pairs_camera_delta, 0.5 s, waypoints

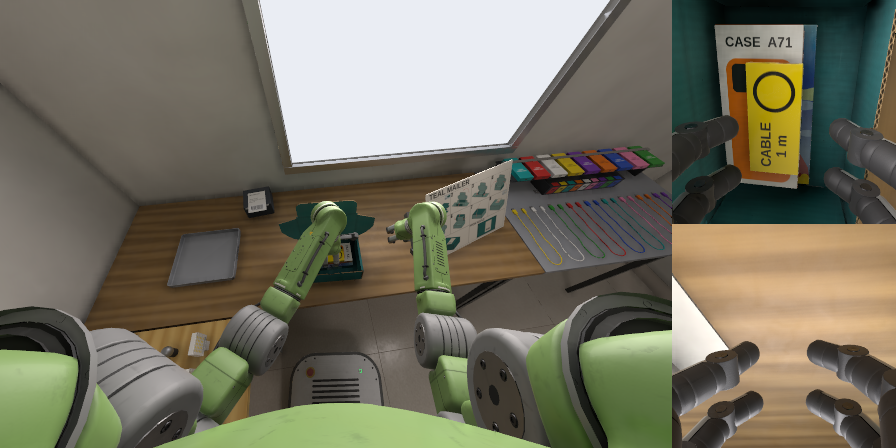R 239 45 852, -4 26 97, -99 8 -6, 30, tips 19 -23 146, 18 23 147, -18 22 146, -18 -23 146. L -22 102 803, -1 46 89, 9 89 -45, 57, tips 18 36 147, 18 -37 146, -18 -37 147, -18 36 147. Base. Camera 833, 0 -57 -82

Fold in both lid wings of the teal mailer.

R: position x=-1 y=+1 z=-1 rotation rx=+0.1 ry=+0.1 rz=-0.1 grip=+1 thumb thumb_x=+0 thumb_y=-1 thumb_z=+0 index index_x=+0 index_y=+0 index_z=+0 middle middle_x=+0 middle_y=+0 middle_z=+0 ring ring_x=+0 ring_y=+0 ring_z=+0 | L: position x=+0 y=+2 z=-1 rotation rx=-0.5 ry=+0.0 rz=+0.1 grip=+1 thumb thumb_x=+0 thumb_y=-1 thumb_z=+0 index index_x=+0 index_y=+0 index_z=+0 middle middle_x=+0 middle_y=+0 middle_z=+0 ring ring_x=+0 ring_y=+0 ring_z=+0 | base forward=+0 left=+0 turn_left=+0.0
